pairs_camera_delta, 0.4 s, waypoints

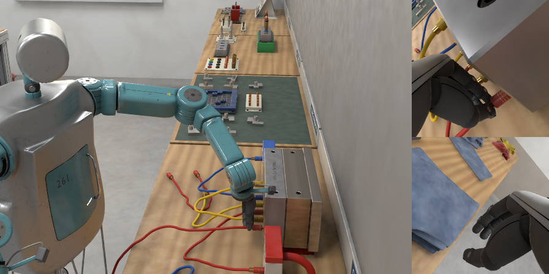R -367 390 973, 0 92 40, 2 40 -92, 27, tips 15 26 124, 21 68 125, 4 68 125. L 130 262 1661, 6 97 24, -9 25 -96, 3, tips 16 -34 124, 21 -53 126, 3 -51 126. Base. Camera 981, 0 -92 -40

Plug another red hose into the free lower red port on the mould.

R: position x=+1 y=+1 z=+1 rotation rx=+0.0 ry=+0.0 rz=+0.1 | L: position x=+20 y=-4 z=-2 rotation rx=-0.1 ry=+0.5 rz=-1.2 grip=-3 thumb thumb_x=+6 thumb_y=-45 thumb_z=-26 index index_x=-4 index_y=+32 index_z=-18 middle middle_x=+2 middle_y=+15 middle_z=-10 | base forward=+0 left=+0 turn_left=+0.0
